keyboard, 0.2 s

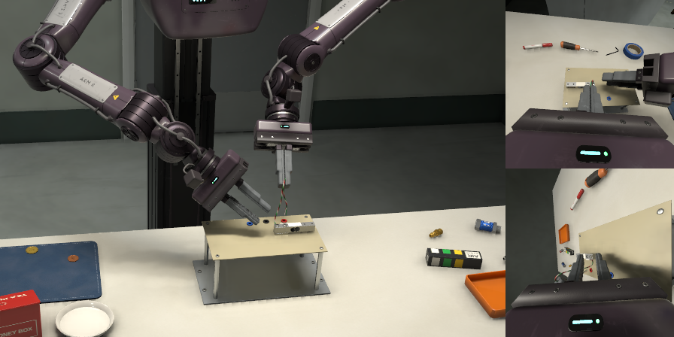R 64 857 1357, 80 57 -21, -60 78 -16, 22. L 111 821 1418, 5 60 -79, -99 -5 -10, 1. Camera 1006, 3 49 87, 100 -6 0

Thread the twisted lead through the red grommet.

L> d3 f1 s2 k3 l2 x1
